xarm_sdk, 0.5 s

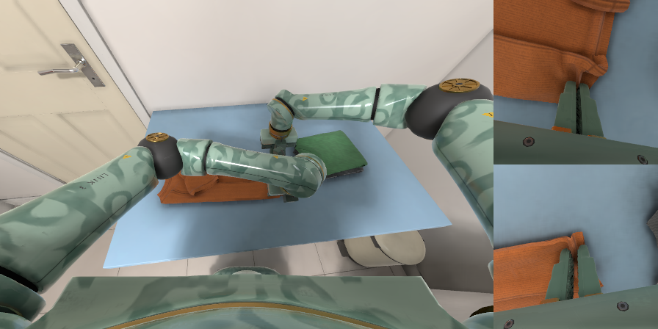R 523 -103 18, -4 -1 -100, 9 -100 1, 7. L 387 -110 17, 28 2 -96, 10 -100 1, 3. Base. Head 0 56. Camera 158 0 507, 56 0 -83, 0 -100 0
right.set_servo_cartesian([523.1, -102.9, 17.6, 179.6, 2.4, 5.1])
right.set_gripper_position(55)
left.set_servo_cartesian([387.2, -109.9, 17.3, 179.5, -16.4, 5.7])
left.set_gripper_position(20)
base.move(0.0, 0.0, 0.0)
head.move(0.0, 56.0)

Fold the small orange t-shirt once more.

right.set_servo_cartesian([521.9, -81.3, 35.8, 179.6, 2.4, 5.1])
right.set_gripper_position(46)
left.set_servo_cartesian([385.6, -87.9, 35.4, 179.7, -16.3, 5.7])
left.set_gripper_position(33)
base.move(0.0, 0.1, 0.0)
head.move(0.1, 56.0)
